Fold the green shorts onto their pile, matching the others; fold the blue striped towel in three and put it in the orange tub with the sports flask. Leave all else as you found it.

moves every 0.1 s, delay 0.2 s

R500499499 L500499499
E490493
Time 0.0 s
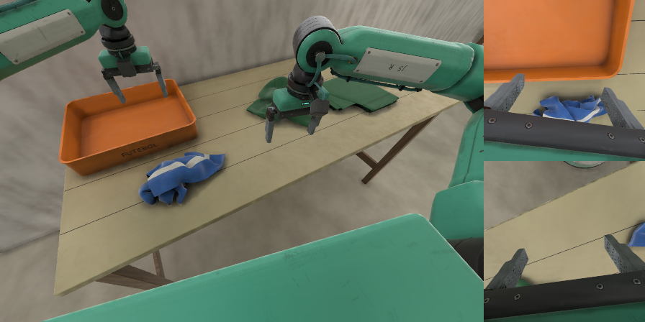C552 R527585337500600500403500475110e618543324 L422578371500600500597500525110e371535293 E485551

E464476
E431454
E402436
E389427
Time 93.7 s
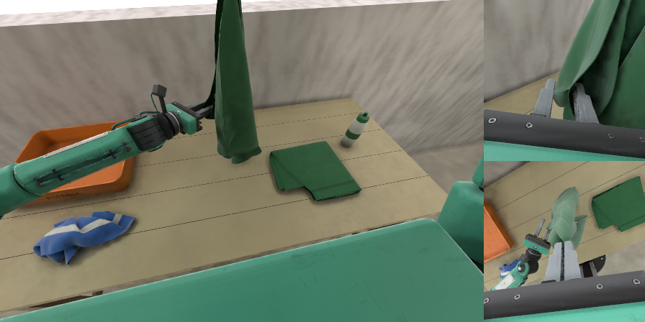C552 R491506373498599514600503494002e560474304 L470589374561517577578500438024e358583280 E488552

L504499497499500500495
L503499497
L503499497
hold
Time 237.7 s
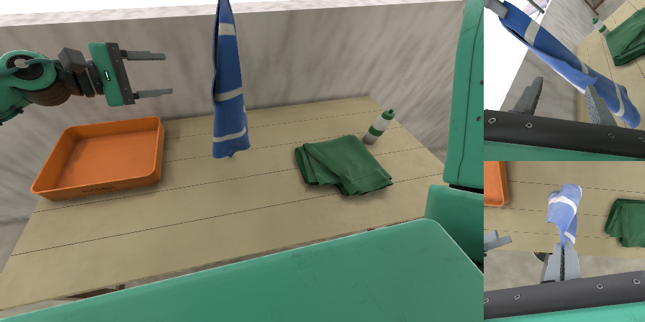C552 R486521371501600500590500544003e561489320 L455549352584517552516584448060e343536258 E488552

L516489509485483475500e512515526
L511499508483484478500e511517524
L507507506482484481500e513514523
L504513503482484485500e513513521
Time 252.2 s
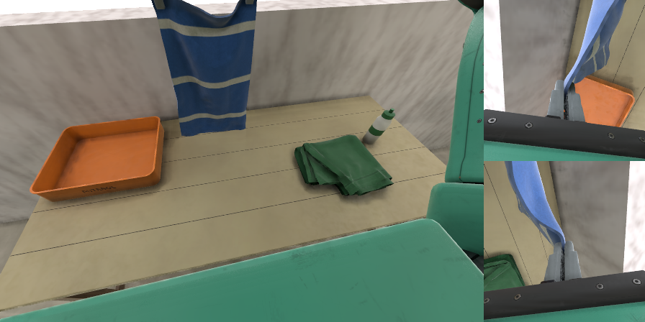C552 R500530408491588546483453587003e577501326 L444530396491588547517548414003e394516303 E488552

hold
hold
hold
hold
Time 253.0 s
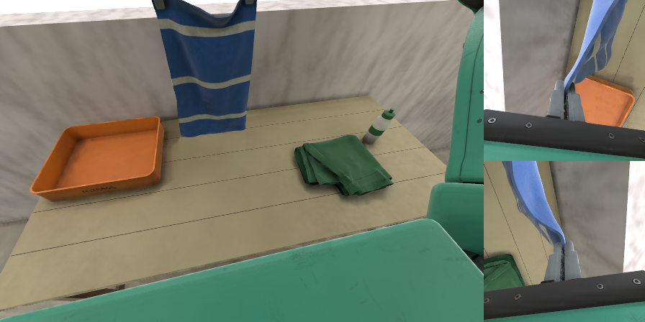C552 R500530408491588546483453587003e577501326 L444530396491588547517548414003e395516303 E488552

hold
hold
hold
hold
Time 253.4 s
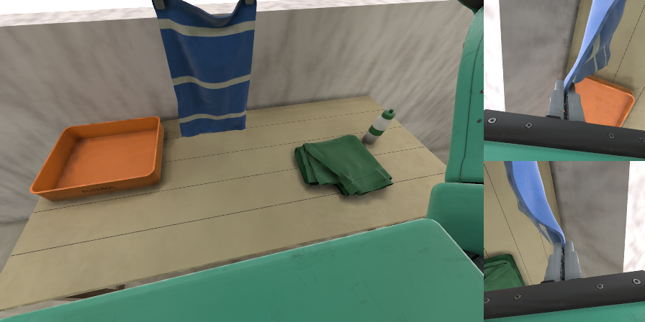C552 R500530408491588546483453587003e577501326 L444529396491588547517548414003e395516303 E488552

hold
hold
R496500513501500500500 L494500513501500500500
R492501529503500500500 L489502529502500500500
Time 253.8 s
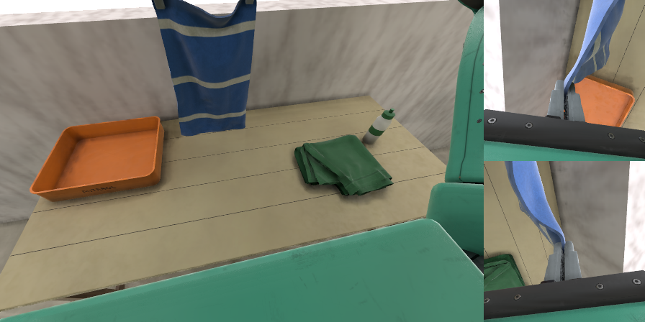C552 R500530408491588546483453587003e577501326 L444530397491588547517548414003e395516303 E488552

R489505542504500501500 L484507540503500500500
R489507545505500501500 L483510544504500501500
R490509540505500501500 L484510539505500501500
R492510532506500501500 L487511531505500501500
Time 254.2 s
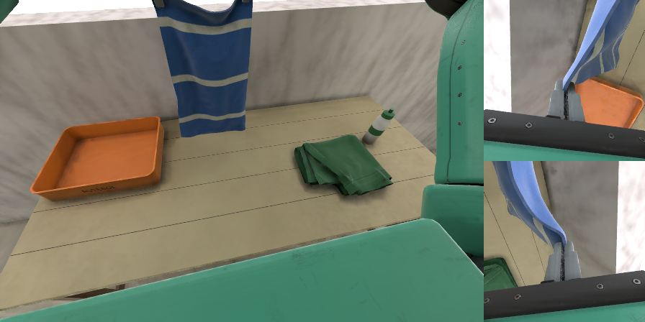C552 R497531421490587549483450585003e566506331 L439531410491587549517549415003e403519307 E488552

R494511522506500501500 L489512521505500501500
R496513514505500501500 L493514513505500502500e505509505
R498516504 L497517504e496510502
R501519496 L500520495e488512500
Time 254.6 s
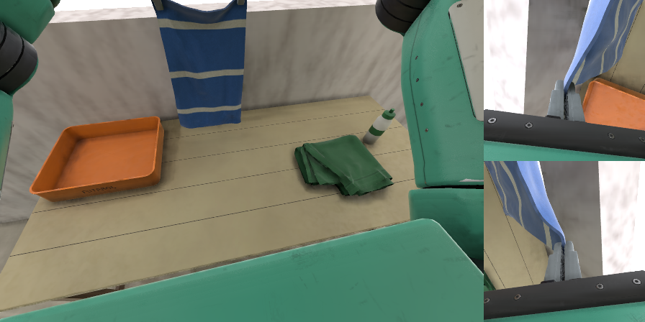C552 R494536433489584553484445582003e559510334 L435536421490584553517554417003e408522310 E488552

R504523486 L502524485e477513496
R505527477499500500500 L504527477499501499500
R505529471e524502498 L505529471
R505530469498500500500 L506529469498500499500
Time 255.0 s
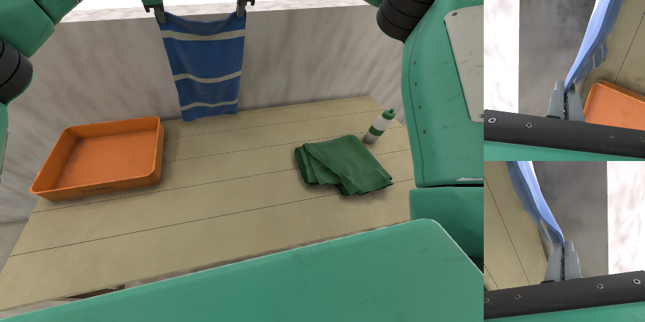C552 R494545433489582555484443581003e564513334 L434545421488583555516556419003e401525309 E488552

R505530470 L506529470
R506529472498500499500 L506528472498500500500
R506527473498499499500 L505527473498500500500
R505526473498500499500 L505526473497500499500
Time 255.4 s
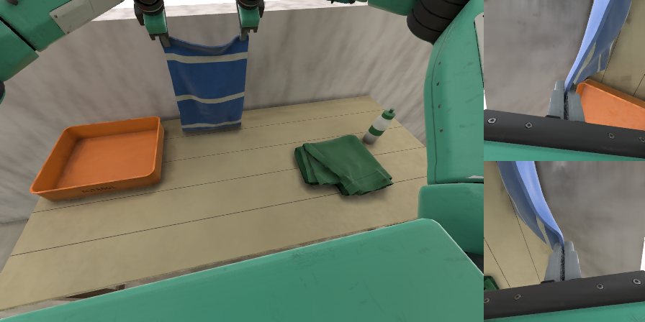C552 R496559420489583554484445582003e577513333 L437559408490584554517555418003e386532305 E488552

R505525473497500500500 L505525473e486510494
R505525472 L505524473498501500500e488507494
R506525472498500500500 L506525472498501500500
R506525472498500499500e509504499 L506525472497500500500
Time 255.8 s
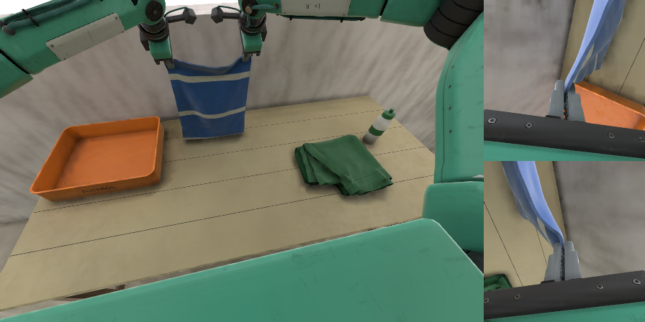C552 R498569411490585552484447583003e583515332 L439569398490585551517552417003e381536302 E488552

R505525472497500499500e508503499 L506524472
R505524472 L506524472498500499500
R506524471498500500500 L505524471498500499500
R506524471498500499500 L505524471498500500500
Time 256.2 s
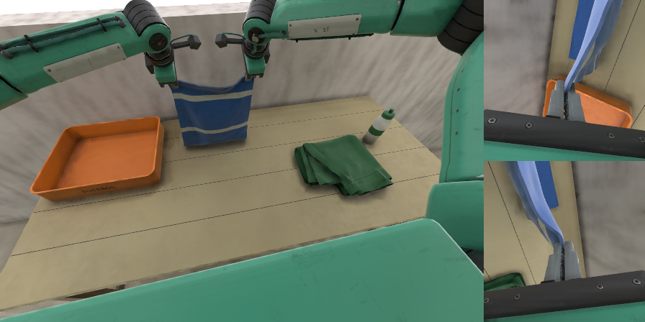C552 R500580399490587549483450585003e588516331 L441580387490587549517550415003e375539299 E488552

R505525472497499499500 L506524472498501500500
R505525472 L506524472497501499500
R506524472498500500500e505506500 L506524472497500499500
R506524471497500499500 L506525471497500500500
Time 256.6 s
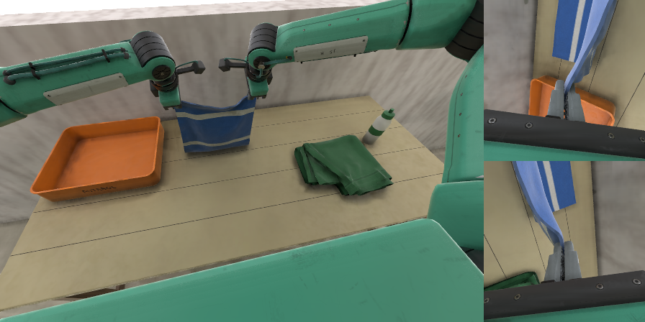C552 R503593387490588546483453586003e593520330 L444592374491588546517547414003e370546297 E488552

R505524471497500499500 L505524471498500500500
R505524471497500499500 L505524471497500499500
R506524472497500500500 L506524472e496510497
R506524472497500500500e502509502 L506524472497500500500
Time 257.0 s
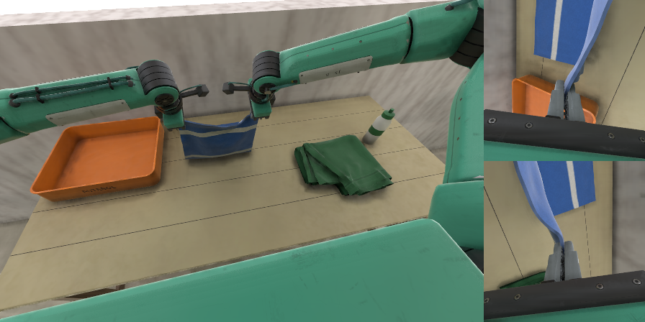C552 R505602376491589544482455588003e595522330 L446602364492590544517545412003e368550295 E488552

R506524471497500499500 L506523471497500500500
R505523470497500499500 L506522471
R505524470 L505524471497500499500
R506523470498500499500 L506523470
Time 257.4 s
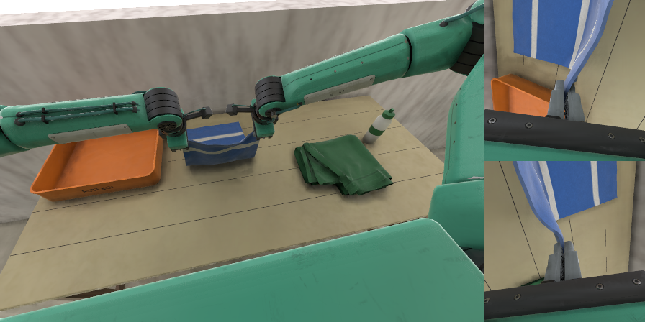C552 R508614363492591540482459590003e596527331 L448614351492591540518541411003e366555294 E488552

R506523470497500499500 L506522470497500500500
R506522470497500499500e499511504 L507522469497500500500
R506521470497500500500e498511503 L507522470497500499500
R506521469497500500500e498512504 L506522470497500499500
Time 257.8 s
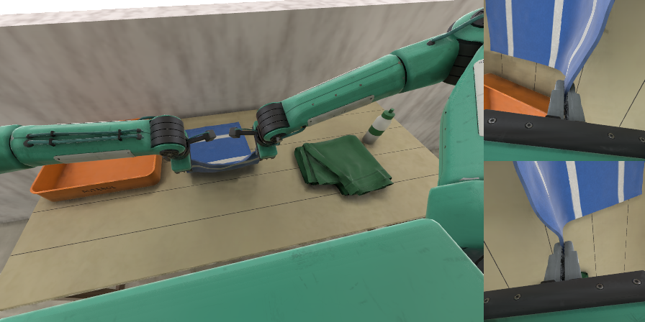C552 R510623353493592538482462591003e597531332 L450622340493592537518538409003e366559293 E488552

R506521469497500499500 L506521469497500499500
R506521469497500499500 L507520469497501500500
R506521469497500499500e504531503 L506521468497501500500
R506519470e506533502 L506519470497500499500
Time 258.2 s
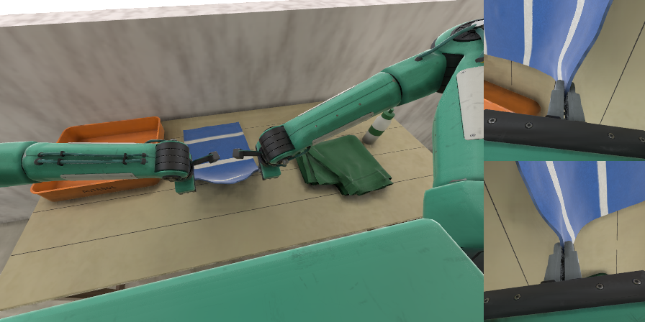C552 R512632340493594534482465592003e596536334 L453632328494594534519534408003e366566293 E488552

R506515475498500500500e502522501 L505515475
R503510482 L504510482
R501505490 L502505490499500500500
hold
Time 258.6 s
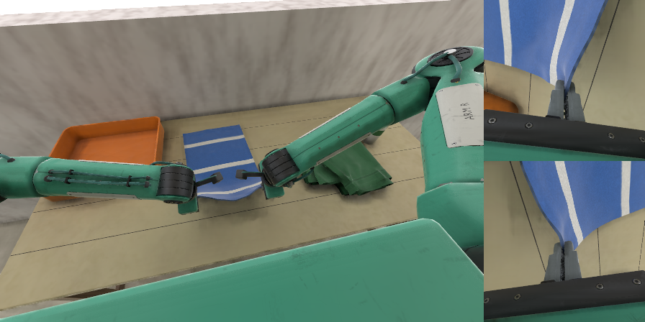C552 R515641328494595531482469593003e597548335 L456641315495595531519531407003e367574293 E488552

hold
hold
hold
hold
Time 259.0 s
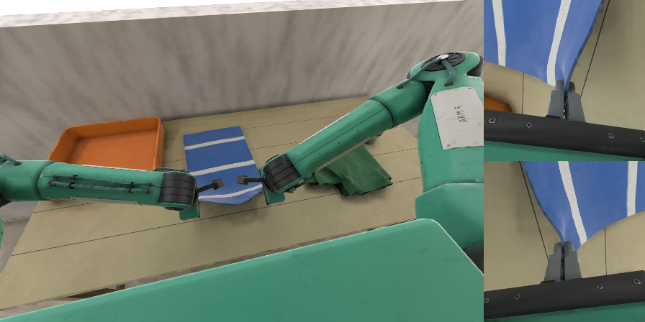C552 R515642326494595531482469593003e597549335 L456642314494595530519530407003e368574293 E488552

hold
R501500495 L500499495
R503500490499500500500 L500499490499500500500
R504499486498500499500 L501500484
R505499484498500499500 L501500481498500500500
R505499483498500499500 L501500481
R506499483498499499500 L501499481498500500500
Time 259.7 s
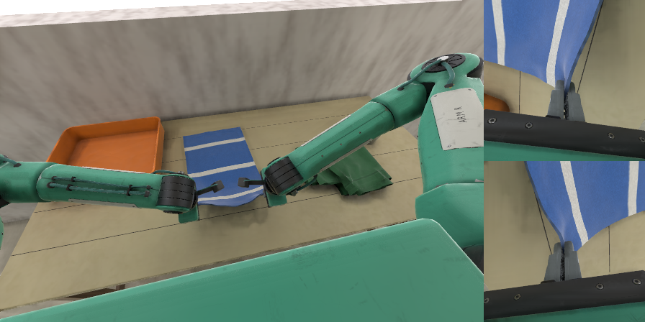C552 R516642322494595529482470594003e598550335 L456642309494596529519530406003e368575292 E488552

R505499483498499499500 L502499481498500500500
R505499484498500500500e500500500 L502499482498500499500e501500501
R504499487 L501500485e500501500
R503499491499500499500 L501500489499500500500
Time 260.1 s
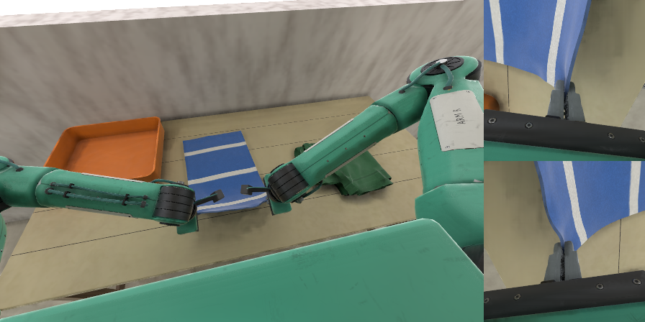C552 R518642316495596527481473594003e598551335 L457642303494596527519527406003e368577292 E488552

R502500494499500499500 L500500494
hold
hold
hold
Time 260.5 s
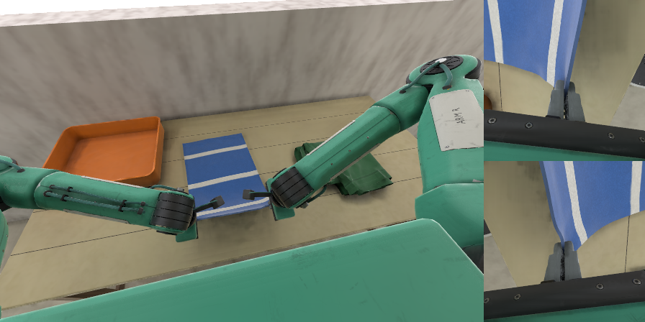C552 R519642313495597526481474595003e598551335 L457642299495596526519526405003e368577293 E488552

hold
hold
R500499500
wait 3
R498496504498500500500 L499495503498500499500
R496491510496499499500 L497490508496499499500
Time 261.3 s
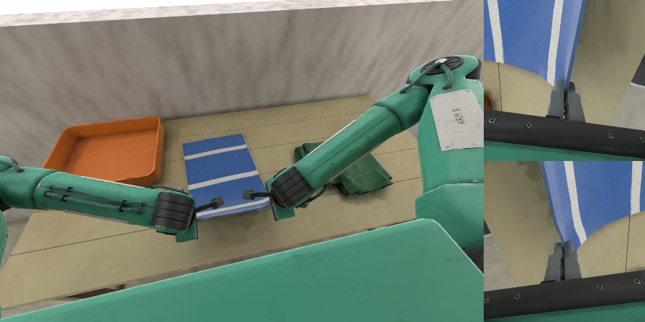C552 R519642313495597525481474595003e598551335 L457642298495597526519526405003e368577293 E488552

R495488516494498498500 L495487513493498499500
R494486519492498498500 L494486516492498498500
R493487520492498498500 L494487518492498497500
R493488520492498498500e498484499 L494487518492498498500
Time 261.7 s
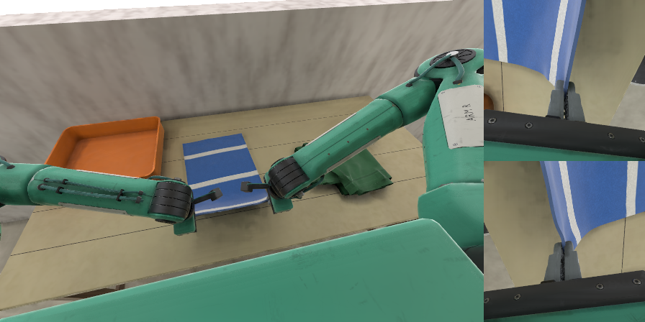C552 R518639317496598521479479596003e599546334 L456639302495598520521521404003e366573292 E488552

R493490521492498498500e497488500 L494490518492498498500
R493492522492498498500e497492501 L493492519492498498500
R493495522492498499500e494496502 L493495520492498498500
R493496522492498499500 L494497520492498498500
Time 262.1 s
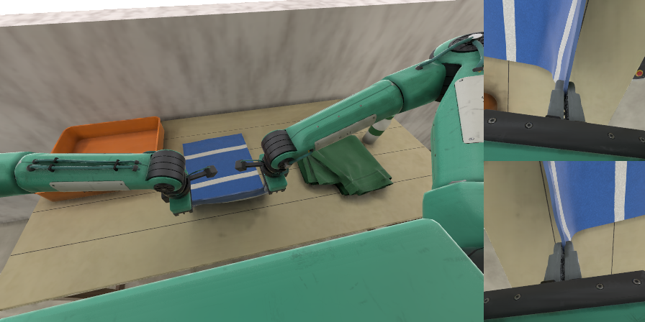C552 R515634327499600507476493597003e599539333 L453633311499600507524507403003e363568290 E488552

R493498522492499498500 L494499521492499498500
R493500522491500497500 L493500522492500497500
R493502524491500497500 L493502523491500497500
R493502524491500498500 L493503523491500497500
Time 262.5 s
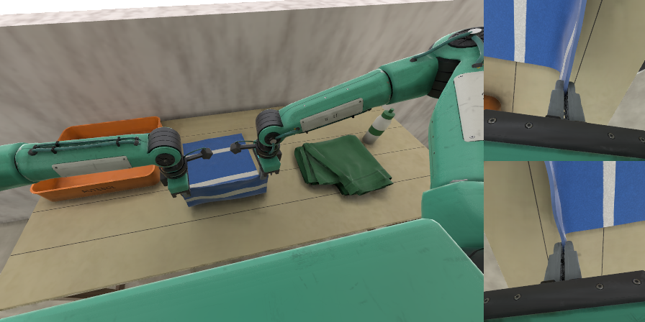C552 R512633337501600494474506596003e595539335 L450632320502600495526494404003e363568290 E488552

R494503523492500498500 L493502523491500498500
R494504522492500497500 L493503523491500498500e510501509
R494504521491500497500 L494504521491500498500
R494505521491500497500 L494505520491500497500
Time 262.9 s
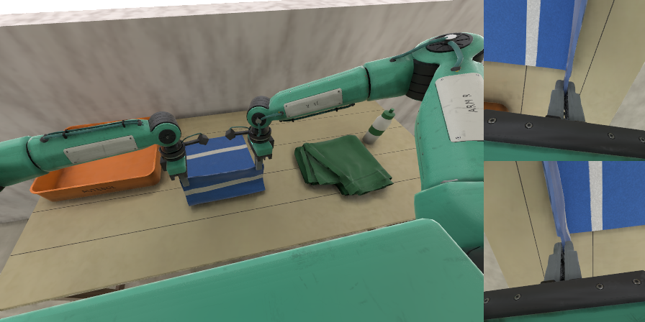C552 R509634347505598481474519595003e589543338 L448634330505598481526480405003e366569292 E488552

R495508520491500497500 L495508519491500497500
R495511519490500497500 L495511518490500497500
R495514518490500497500 L495515517490500498500
R495517517490500497500e470520507 L495517517490500498500
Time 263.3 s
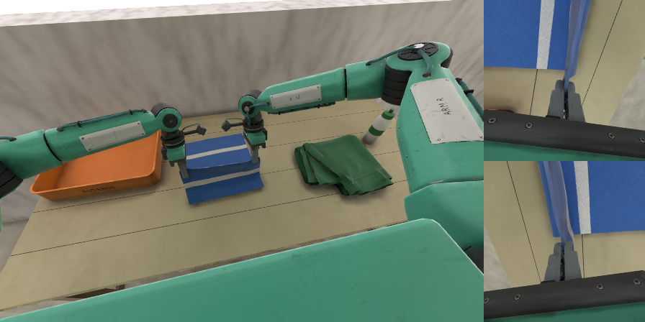C552 R507637356509594468475534591003e580549341 L445637339510594468524466409003e372572296 E488552

R496519516490500497500 L495518516490500497500
R496519515490500497500 L495519515490500497500
R496519513490500497500 L496519513490500498500
R497519512490499497500 L497519512490500498500
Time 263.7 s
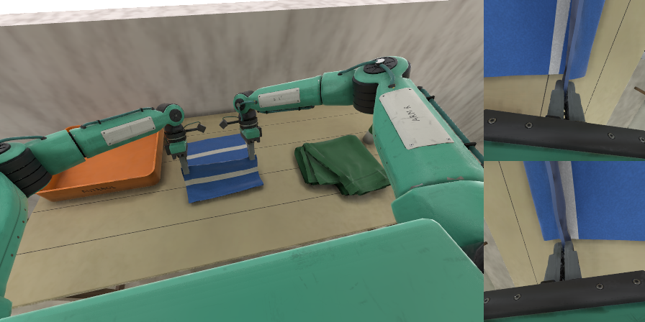C552 R505645364512587453477548584003e568558344 L443644347513587453523452415003e380578301 E488552

R497520511490499497500 L497520511490500497500
R497520510491500497500 L497520509490500497500
R498516507493500497500 L498516506492500498500
R499511504495500498500 L499511503495500499500
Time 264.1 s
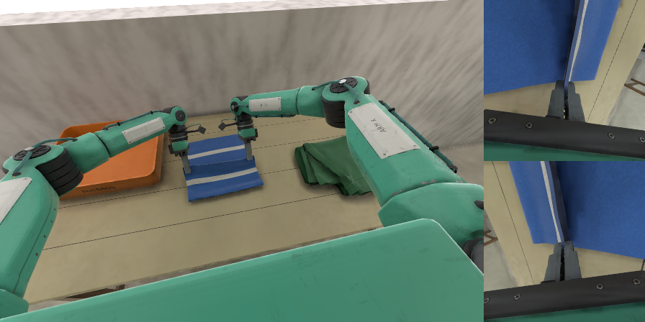C552 R503653369516579440479562576003e553571343 L442653353517579441520438424003e393585305 E488552

L499505501
R500501498499500500500 L500501499
hold
L500499498499500500500
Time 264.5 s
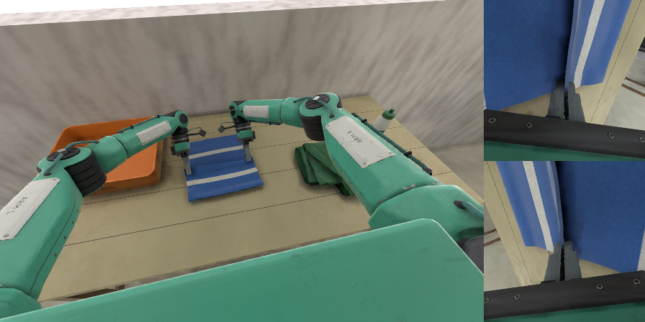C552 R502658371517574435481567572003e547575342 L441657354518574436519433428003e398587306 E488552

L500499499
hold
hold
hold
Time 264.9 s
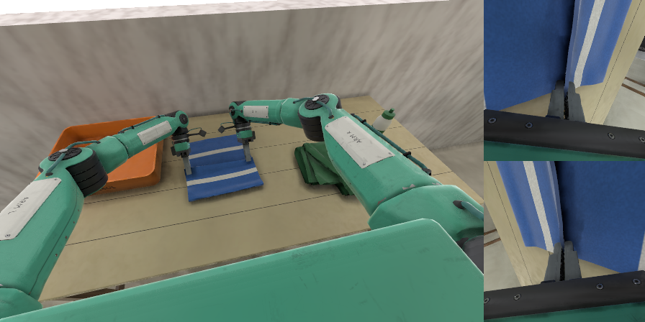C552 R502658371517574435481567572003e547576342 L441657354518574435519433429003e399587307 E488552

R501498498
hold
R501498498
hold
hold
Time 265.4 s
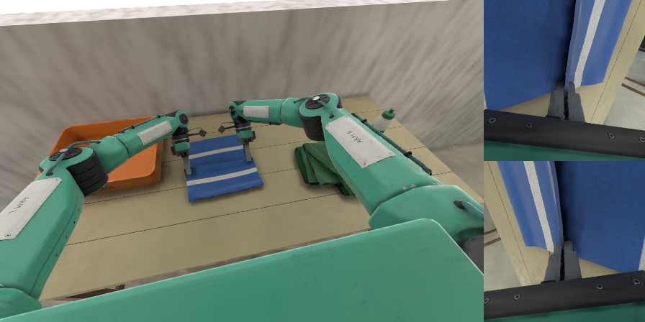C552 R502658371517574435480567572003e547576342 L441657355518574435519433429003e398587307 E488552

hold
R501499499500500500510 L500499499500500500510
R501498499500500500508 L500498499500500500508
hold
R500497499500500500506 L500497499500500500506
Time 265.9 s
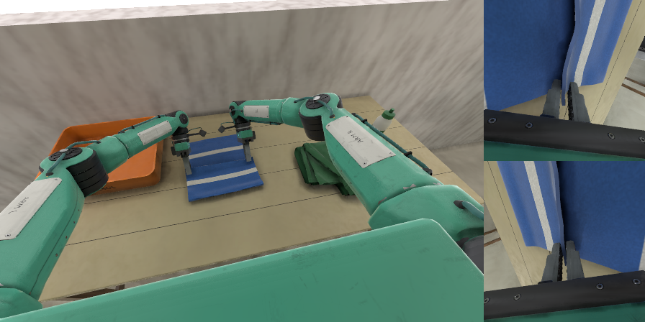C552 R503657371517574435480567572013e547575342 L441657355518574435520433429012e399587307 E488552

R500497500 L500497500
R500497500500500500503 L500497500500500500503
hold
L500498499
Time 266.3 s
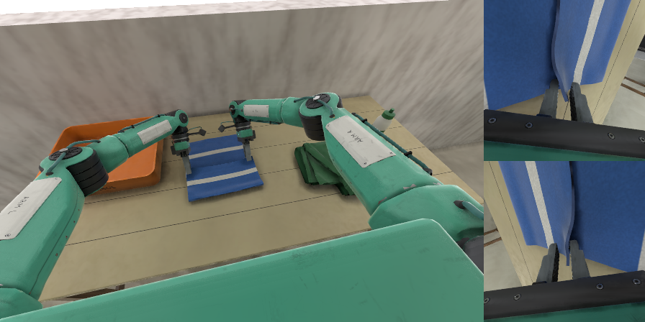C552 R503657372517574435481567572020e547575342 L441657355518574435520433429020e399587307 E488552

hold
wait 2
R498494505503500501500 L499495505503501502500e507493505
R496489512505500503500 L497490512505501503500e509488508
R494484518507500504500 L495485518507501505500
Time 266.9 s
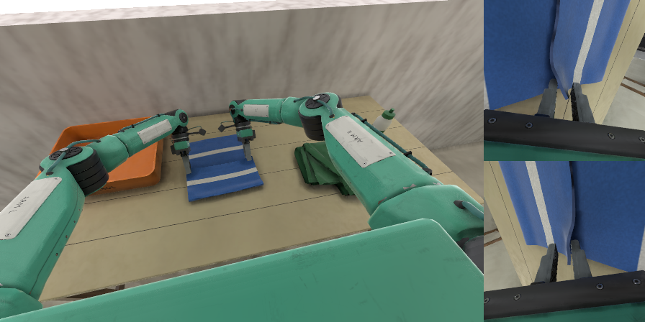C552 R503657372517574435480567572020e547575342 L441656355518574435520433428020e399587307 E488552

R493484521508501505500 L494484521508501505500
R492481524511501505500 L492481524511501505500
R494481523514500504500 L492482524514501504500
R493480523516500503500 L492481524516500503500
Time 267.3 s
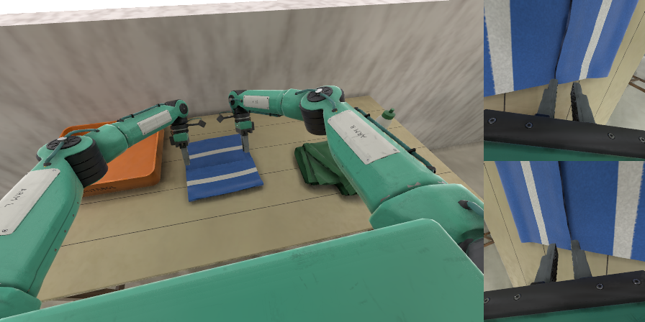C552 R500651380512582443477558579020e547571343 L439651364512582443522442421020e401581310 E488552

R493482522516500503500 L492481523516500503500
R493485524515500503500 L492484524516500503500
R494489526515500503510 L493489526516500503510e498487502
R493494527515500503500 L493495528515500503500e503490503
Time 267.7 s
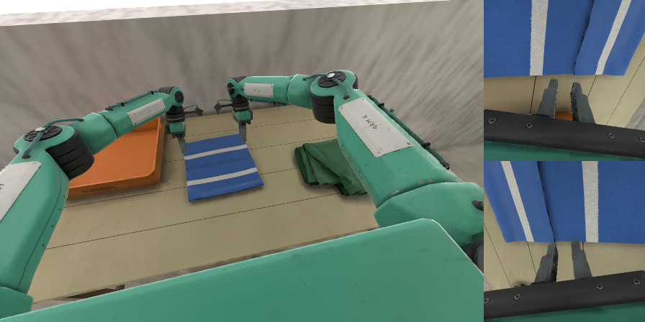C552 R496643393507594466475535590020e551561344 L435642376507594466525465409020e395572310 E488552

R492497529516500504520e493495500 L492498529515500503511e504494502
R492500531516500504500 L492500531515500503500e507498502
R492499531515500503505 L492499531515500503505
R494499525512500502500 L494499525512500502500
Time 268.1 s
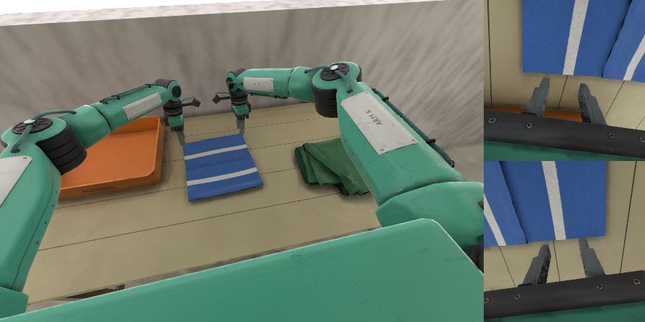C552 R493641403503599485474516595041e550558344 L432641387503599484526484405041e395569310 E488552

R495498518509500502500 L496499517509500502500
R498499509 L498499509505500501500
hold
hold
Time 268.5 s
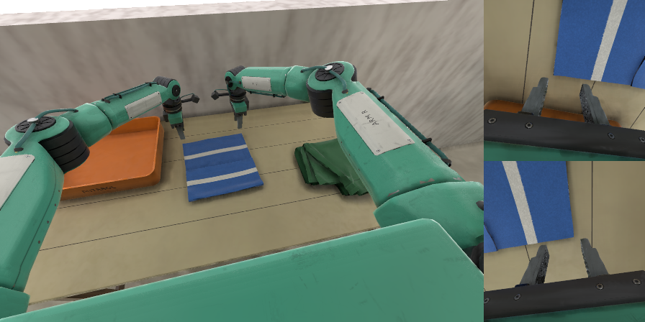C552 R491641414500600500473500596046e547558344 L430641397500600500526500403046e397568311 E488552

hold
R500505498 L500506498
R500513498499500499500 L500514498499500500500
R500522498498500499500 L500522498497500499500
R500526499497500499500 L499525499497499499500
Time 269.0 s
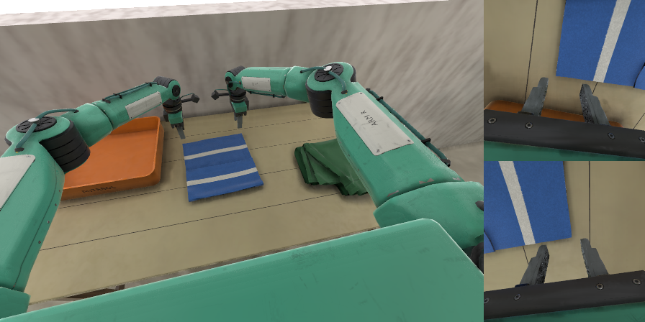C552 R491643414500600500473500596046e546560344 L429643398500600500526500403046e398570311 E488552

R501527499497500499500 L500527498497499499500
R501525498497500499500 L499526498497500500500
R501520498 L500521498498500500500
R500514497499500500500 L500514498499500500500
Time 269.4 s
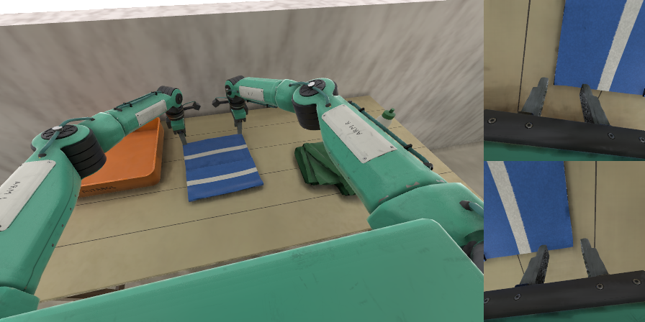C552 R491653414502600496473504596046e540568342 L429653398502600496526496404046e403576312 E488552

R501506497 L500506498
hold
L500498498
hold
